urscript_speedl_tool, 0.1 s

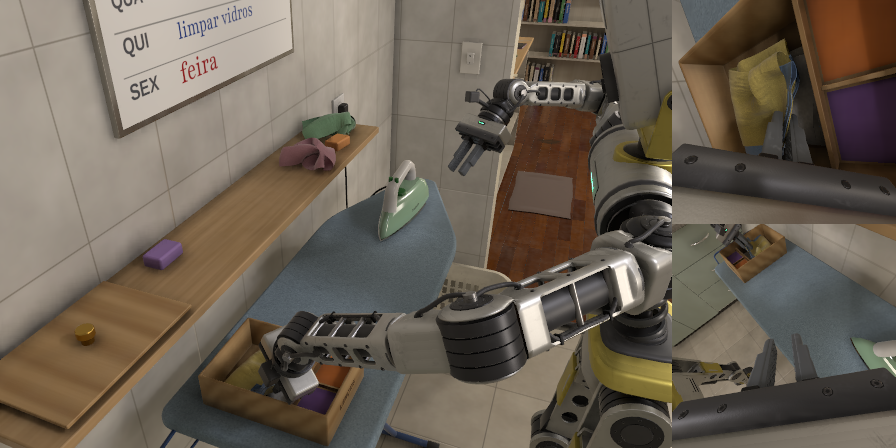R 265 515 1138, -59 67 -45, -61 0 79, 20. L -118 729 706, -29 86 41, 49 50 -72, 6. Base. Camera 1653, -1 50 87, 100 2 0

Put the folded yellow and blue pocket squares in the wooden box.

speedl(in_tool([0.000, 0.000, 0.000, 0.00, 0.00, 0.00]), a=5) # right
rq_move(208) # right
speedl(in_tool([0.000, 0.000, 0.000, 0.00, 0.00, 0.00]), a=5) # left
rq_move(243) # left
set_base([0.000, 0.000, 0.00])
